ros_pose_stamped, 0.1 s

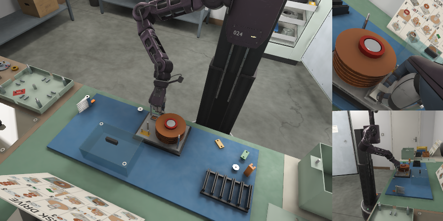R 395 -242 85, 0 14 -99, 100 -1 0, 2, tips 14 28 104, 14 48 105, 5 38 53, -9 36 47, -18 35 42. Base. Camera 987 -20 799, -63 -22 -74, -37 93 5
pose: {position: {x: 0.3951, y: -0.2425, z: 0.0847}, orientation: {x: -0.707, y: -0.703, z: -0.052, w: 0.050}}
gripper: {position: 0.0020}
thumb: {thumb_x: 0.0139, thumb_y: 0.0282, thumb_z: 0.1038}
index: {index_x: 0.0136, index_y: 0.0478, index_z: 0.1053}
middle: {middle_x: 0.0055, middle_y: 0.0379, middle_z: 0.0526}
ring: {ring_x: -0.0087, ring_y: 0.0360, ring_z: 0.0467}
little: {little_x: -0.0184, little_y: 0.0352, little_z: 0.0424}
base: {forward: 0.0000, left: 0.0000, turn_left: 0.000}

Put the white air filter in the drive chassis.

pose: {position: {x: 0.3953, y: -0.2423, z: 0.0825}, orientation: {x: -0.709, y: -0.702, z: -0.054, w: 0.048}}
gripper: {position: 0.0005}
thumb: {thumb_x: 0.0156, thumb_y: 0.0391, thumb_z: 0.1001}
index: {index_x: 0.0152, index_y: 0.0366, index_z: 0.1009}
middle: {middle_x: 0.0055, middle_y: 0.0379, middle_z: 0.0525}
ring: {ring_x: -0.0088, ring_y: 0.0363, ring_z: 0.0463}
little: {little_x: -0.0181, little_y: 0.0353, little_z: 0.0424}
base: {forward: 0.0000, left: 0.0001, turn_left: 0.000}
